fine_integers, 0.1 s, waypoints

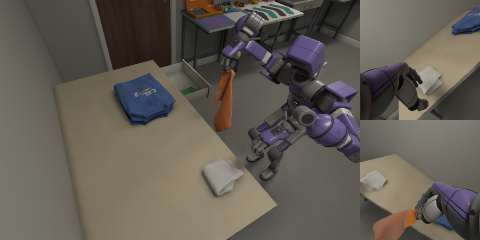R 568 -130 1142, 0 0 -100, 100 0 0, 1, tips 14 41 123, 21 55 125, 3 57 125, -12 51 122. L 618 216 947, 14 -2 -99, -98 17 -14, 43, tips 15 -18 124, 21 -76 126, 4 -76 126, -13 -76 122. Base. Camera 1202 511 1697, -34 -59 -73, -88 48 2
56797,-12966,114163,-22240,-22181,36,66,1387,4063,12282,2137,5525,12526,336,5733,12525,-1232,5078,12182,61765,21637,94739,-19644,23277,-1629,4319,1462,-1787,12449,2120,-7635,12556,355,-7578,12560,-1298,-7601,12170,0,0,0

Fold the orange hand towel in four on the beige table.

56794,-12963,114178,-22101,-22267,135,0,1774,5771,11582,1979,4314,12025,433,5111,12275,-1232,5073,12183,61744,21630,94775,-19786,23119,-1715,4288,1475,-1776,12450,2117,-7646,12556,361,-7550,12559,-1293,-7524,12167,-21,1,0
